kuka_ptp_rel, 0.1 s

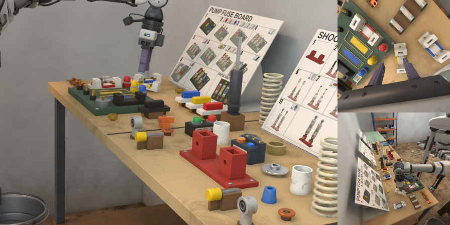R joints -23 103 96 82 72 95 11, 768 -161 849, -14 9 -99, 93 36 -10, 50. Torso joints 527. Base. Camera -728 -1085 1208, 84 46 -28, 50 -87 6

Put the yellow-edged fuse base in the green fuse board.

PTP_REL {A1 1.57, A2 -0.54, A3 0.85, A4 -2.67, A5 0.36, A6 0.80, A7 2.30}
